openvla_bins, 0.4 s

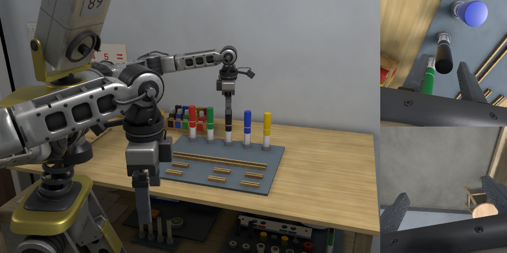R -72 127 734, 4 92 38, 6 -39 92, 110. L 147 -68 1562, 3 92 38, -11 38 -92, 44. Base. Camera 1524, -4 -92 -38

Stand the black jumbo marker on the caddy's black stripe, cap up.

128 128 128 128 128 128 255 129 146 136 128 128 128 103 128 128 128
